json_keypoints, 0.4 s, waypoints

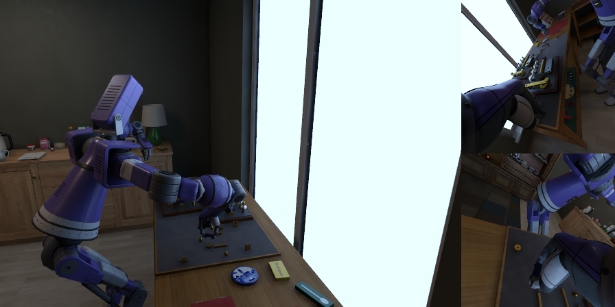R 279 -475 116, 0 0 -100, -53 85 0, 16, tips 15 25 124, 15 68 125, 7 45 62, -10 42 56. L 473 431 205, 0 0 -100, -17 99 0, 0, tips 15 -41 124, 23 -50 125, 6 -50 125, -10 -41 61. Base. Camera -368 -1299 748, 66 71 -27, 73 -68 0
{"right": {"points": [279.2, -474.9, 235.9, 288.8, -490.0, 115.8, 269.3, -459.1, 116.0], "thumb": [15.3, 24.8, 124.2], "index": [14.6, 67.5, 125.4], "middle": [6.7, 44.9, 62.4], "ring": [-9.9, 42.3, 56.0]}, "left": {"points": [472.5, 430.7, 325.5, 471.1, 440.8, 205.5, 474.6, 421.1, 205.5], "thumb": [15.0, -41.5, 123.9], "index": [23.4, -50.2, 125.4], "middle": [6.3, -50.0, 124.8], "ring": [-9.9, -41.0, 60.6]}, "base": [0.0, 0.0, 0.000]}

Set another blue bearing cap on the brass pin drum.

{"right": {"points": [278.7, -473.1, 236.5, 285.0, -482.2, 116.6, 273.8, -464.4, 116.5], "thumb": [16.2, 39.0, 121.3], "index": [17.1, 54.5, 121.6], "middle": [6.7, 45.0, 62.3], "ring": [-9.9, 42.4, 56.0]}, "left": {"points": [473.0, 432.3, 324.5, 471.6, 442.2, 204.5, 475.0, 422.5, 204.5], "thumb": [15.2, -45.3, 122.9], "index": [22.7, -47.7, 124.5], "middle": [5.8, -48.1, 124.0], "ring": [-9.9, -41.1, 60.6]}, "base": [6.5, 46.2, -0.120]}
